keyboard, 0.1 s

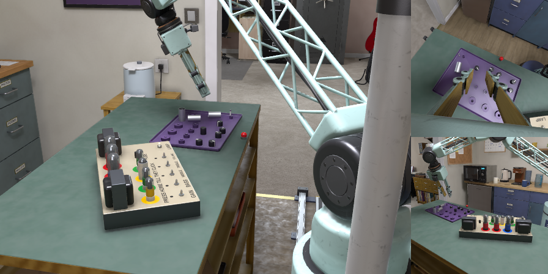R -12 440 1606, 45 89 0, 7 -3 -100, 40. Base. Camera 595, 0 37 93, 100 1 0

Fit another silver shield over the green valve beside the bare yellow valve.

> d6 f7 w20 e1 l1
